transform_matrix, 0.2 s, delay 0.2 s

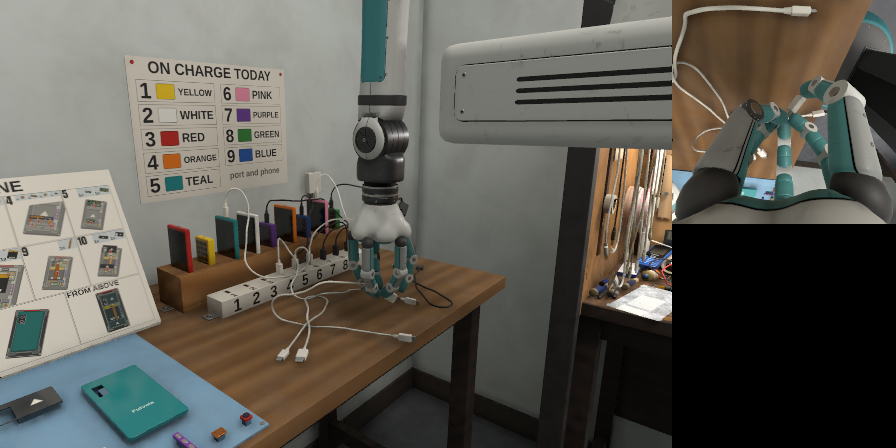R 402 -29 70, 0 0 -100, -74 67 0, 6, tips 0 -6 139, 41 -13 149, 9 11 147, -7 10 147, -12 -5 148. Base. Camera -31 560 354, 65 -72 -23, -74 -67 -1
matrix: -0.670 -0.742 0.002 0.402 -0.742 0.670 -0.002 -0.029 0.001 -0.003 -1.000 0.070; gripper: 0.006; thumb: 0.000 -0.006 0.139; index: 0.041 -0.013 0.149; middle: 0.009 0.011 0.147; ring: -0.007 0.010 0.147; little: -0.012 -0.005 0.148
base: 0.000 0.000 0.000

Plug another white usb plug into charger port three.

matrix: -0.670 -0.742 0.002 0.402 -0.742 0.670 0.000 -0.029 -0.001 -0.001 -1.000 0.070; gripper: 0.009; thumb: 0.000 -0.014 0.147; index: 0.032 -0.010 0.152; ring: -0.007 0.010 0.146; little: -0.010 -0.004 0.147
